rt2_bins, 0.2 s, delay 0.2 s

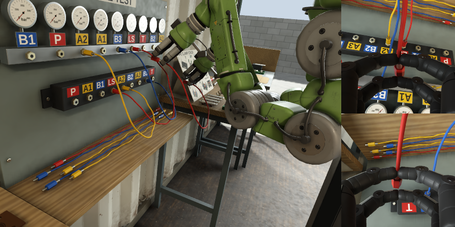R 520 -238 225, 58 -7 -81, 12 99 0, 0, tips 19 -7 131, 18 7 131, -18 6 132, -18 -5 132. L 532 30 343, 68 2 -73, -13 99 -9, 0, tips 19 8 131, 18 -7 131, -18 -6 131, -18 5 131. Base. Camera 176 708 452, 37 -86 -36, -90 -43 10

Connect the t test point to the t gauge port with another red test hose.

0 138 130 128 130 128 136 255 128 128 128 128 128 128 128 128 128 128 128 128 138 94 134 125 127 120 255 128 128 128 128 128 128 128 128 128 128 128 128 128 128 128
